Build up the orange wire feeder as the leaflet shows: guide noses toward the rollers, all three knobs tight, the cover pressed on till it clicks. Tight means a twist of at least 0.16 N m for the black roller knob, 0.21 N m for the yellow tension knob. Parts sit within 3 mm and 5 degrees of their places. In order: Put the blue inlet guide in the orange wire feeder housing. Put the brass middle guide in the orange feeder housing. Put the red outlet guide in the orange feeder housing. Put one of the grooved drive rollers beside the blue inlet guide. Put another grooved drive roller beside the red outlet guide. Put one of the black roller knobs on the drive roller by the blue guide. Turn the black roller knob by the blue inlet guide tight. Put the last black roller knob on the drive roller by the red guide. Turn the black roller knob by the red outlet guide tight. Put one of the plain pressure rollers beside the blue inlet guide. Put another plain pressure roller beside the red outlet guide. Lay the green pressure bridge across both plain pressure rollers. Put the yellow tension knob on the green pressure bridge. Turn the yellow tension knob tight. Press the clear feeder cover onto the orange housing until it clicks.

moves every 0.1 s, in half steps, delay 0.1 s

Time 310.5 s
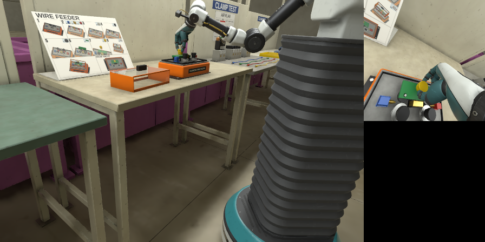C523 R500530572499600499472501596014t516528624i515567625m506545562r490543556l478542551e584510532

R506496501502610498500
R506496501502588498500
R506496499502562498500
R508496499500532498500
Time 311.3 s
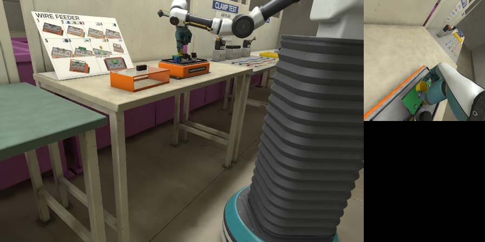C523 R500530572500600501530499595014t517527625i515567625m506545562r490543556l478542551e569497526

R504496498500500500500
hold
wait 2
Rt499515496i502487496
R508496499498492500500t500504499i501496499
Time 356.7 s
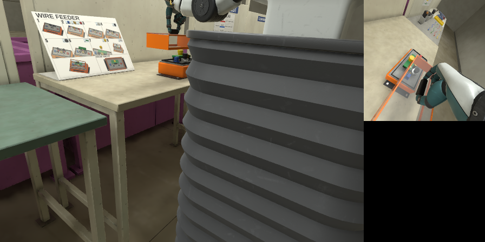C523 R495506537500600500559501580029t515517624i515576625m506545563r490542556l478541551e525485456

B515443497
B514446497
B513453497
B511461498
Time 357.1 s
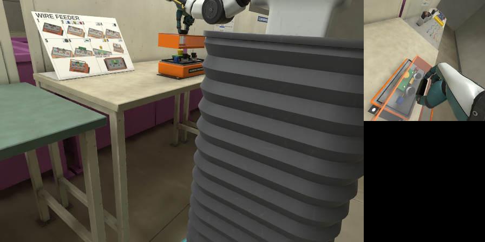C523 R505506559500600499560501580029t515517624i515576625m506545563r490542556l478541551e535486478

R499492492 B507472498
B504483499
hold
hold
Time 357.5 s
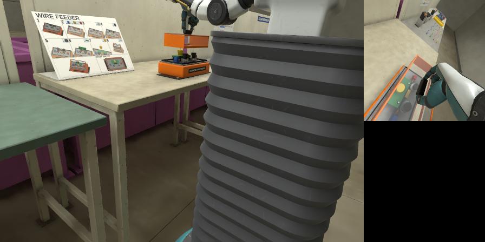C523 R509506567500600500560501580029t515517624i515576625m506545563r490542556l478541551e538486485

hold
hold
hold
hold
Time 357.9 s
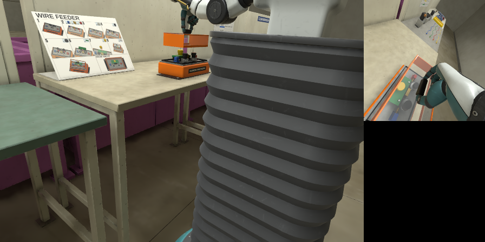C523 R508506566500600500560500580029t515517624i515576625m506545563r490542556l478541551e538485485

hold
hold
hold
hold
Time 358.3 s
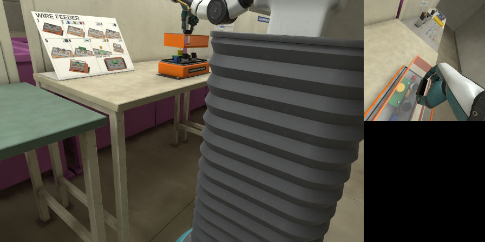C523 R509506567500600500560500580029t515517624i515576625m506545563r490542556l478541551e538485485

R496512498498500496500
R494532499495500492500t503520496r500501499
R494542499495500492500
R496542498497500494500
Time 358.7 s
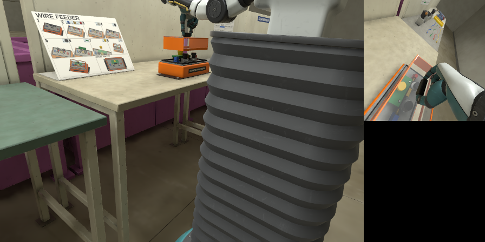C523 R508512567504600497560500580029t516517624i515576625m506545563r490543556l478541551e537484485

R496536496
R498530496
R500522496
R502514496t500520496
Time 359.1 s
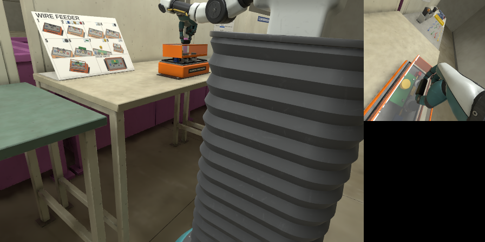C523 R507520567506600496560500580029t517517624i515576625m506545563r490543556l478541551e537485484

R500508496
R500506496
R500506496
R500504498
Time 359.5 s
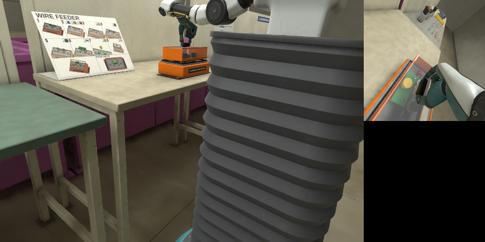C523 R507523567506600496560500580029t516517624i515576625m506545563r490543556l478541551e538486484

R498500500
R496498500
R498496498502500502500
R500496496504500504500
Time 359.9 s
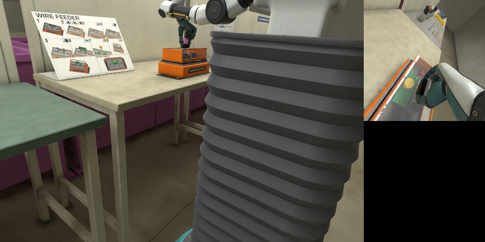C523 R507524567505600496560500580029t515517624i515576625m506545563r490543556l478541551e537486484

R505498494504500504500
R505500494504500504500
R507502493504500504500
R507500493505500506500
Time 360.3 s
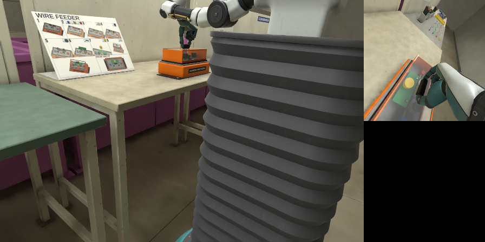C523 R508525567501600499560500580029t515517624i515576625m506545563r490543556l478541551e539490483

R505502494
hold
R503500494
hold
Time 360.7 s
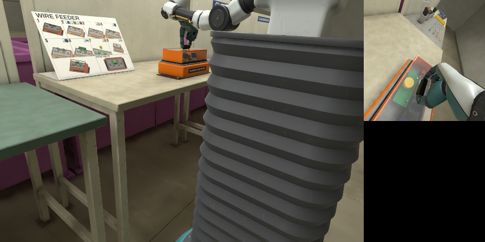C523 R508525566500600501560500580029t515517624i515576625m506545563r490543556l478541551e541492482

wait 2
R500504496t502528493i503473493
R500508496t503532491i504469491
R500512496
R500514496
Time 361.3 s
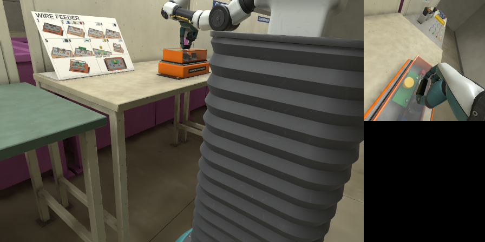C523 R508525566500600501560499580028t515518624i516576625m506545563r490543556l478541551e541492482

R500518496
R500522498
R500524498
R500528496
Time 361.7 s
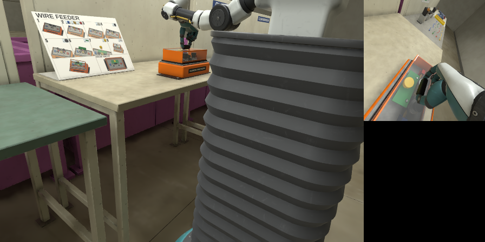C523 R508525566499600502560499580028t515517624i516576625m506545563r490543556l478541551e541492482

R500532496
R500534496
R500532496496500498500
hold
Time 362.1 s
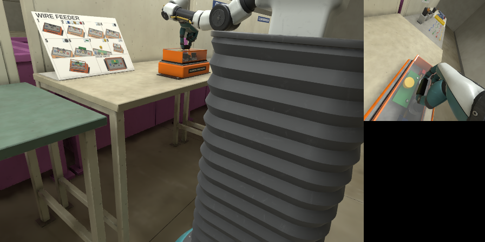C523 R508526566499600502561499580028t515517624i516576625m506545563r490543556l478541551e541492482

hold
R500524496
R500514496
R500506496
R500496496
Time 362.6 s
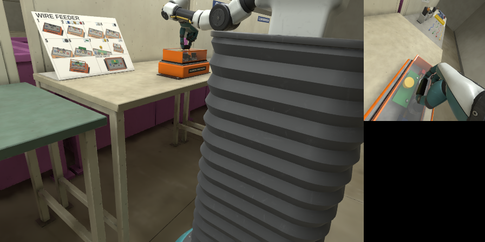C523 R508525566500600501561500579028t515517624i516575625m506545563r490543556l478541551e540492483

R500490496
R500486496
hold
hold
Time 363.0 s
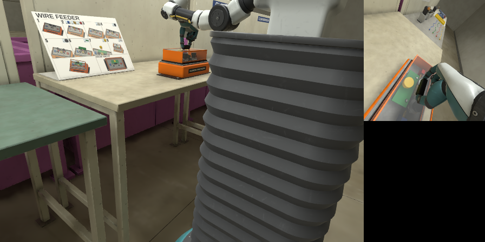C523 R508525566500600500561500580028t516517624i516575625m506545563r490543556l478541551e540492482

Rt501525494i501476494
Rt500509499i500492499
Rt500499500i500501500
Rt500497500i501503500
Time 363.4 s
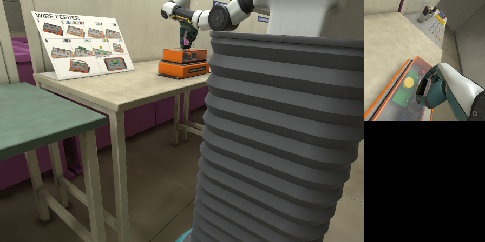C523 R508525567500600500560500580030t515516624i516577625m506545563r490543556l478541551e540492482

Rt500495500i501504500
R500498496t500492500i500508500m500499505r500498504l500500503
Rt500495500i499505500m500500506r500499504l500499503
Rt500498500i499502500m500500506r500498507l501498506
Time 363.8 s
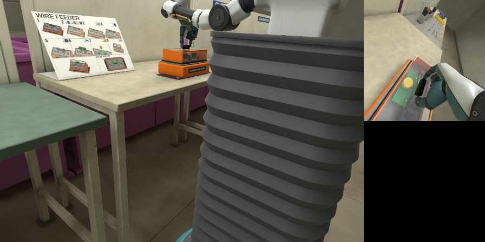C523 R508524566500600500560500580041t515509624i516584625m506544567r490541559l478541553e540492483

R500496496t500501500m500500506l500499504
R502482496m500499505r500500503l500500503
R502466496r500500502l500500502
R500442498r500500502
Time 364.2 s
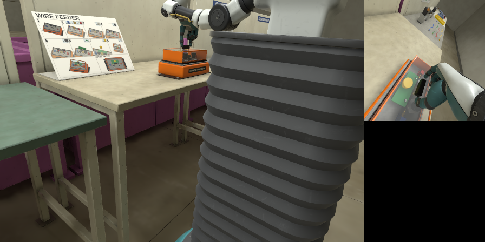C523 R508521566500600500560500580039t515509624i515584625m506544574r490541564l478540558e540491483

R500424496
R500416496r500500501l500500501
R502422496
R502436498
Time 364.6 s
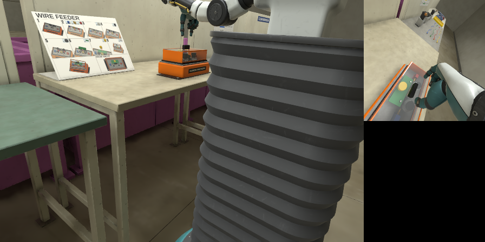C523 R508506566500600500560500580039t515509624i515584625m506544574r490540566l478540559e538485485

R500452498
R500474496
R500488496
hold
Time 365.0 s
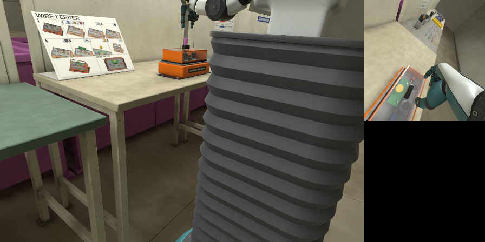C523 R508500566500600500560500580039t515509624i515584625m506544574r490540566l478540559e537482486

hold
hold
hold
hold
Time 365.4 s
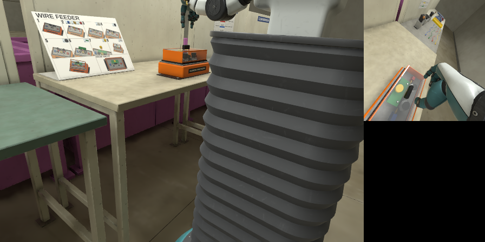C523 R508500566500600500560500580039t515509624i515584625m506544574r490540566l478540559e537482486

hold
hold
hold
hold
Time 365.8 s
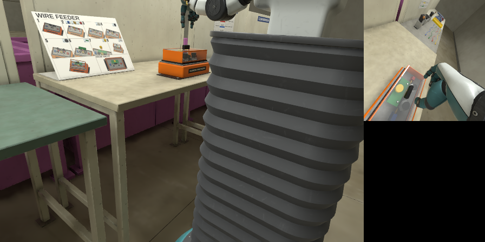C523 R508500566500600500560500580039t515509624i515584625m506544574r490540566l478540559e537482486

done
